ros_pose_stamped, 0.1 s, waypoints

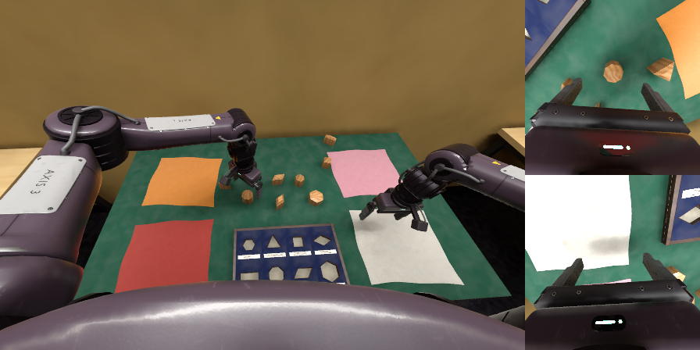R 378 -401 909, 0 0 -100, 0 100 0, 110. L 500 59 907, 0 0 -100, 65 76 0, 110. Base. Head 0 54. Camera 129 -2 1504, 58 0 -82, 0 -100 0
right_pose: {position: {x: 0.3785, y: -0.4006, z: 0.9094}, orientation: {x: 0.000, y: -1.000, z: -0.001, w: 0.001}}
right_gripper: {position: 0.1100}
left_pose: {position: {x: 0.4999, y: 0.0591, z: 0.9066}, orientation: {x: 0.345, y: 0.939, z: 0.000, w: 0.001}}
left_gripper: {position: 0.1100}
base: {forward: 0.0000, left: 0.0000, turn_left: 0.000}
head: {pan: 0.001, tilt: 0.951}

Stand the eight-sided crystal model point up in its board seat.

right_pose: {position: {x: 0.3795, y: -0.4003, z: 0.9099}, orientation: {x: 0.000, y: -1.000, z: 0.000, w: 0.001}}
left_pose: {position: {x: 0.5006, y: 0.0598, z: 0.9062}, orientation: {x: 0.345, y: 0.939, z: 0.000, w: 0.001}}
base: {forward: -0.0006, left: 0.0003, turn_left: 0.000}
head: {pan: -0.001, tilt: 0.950}
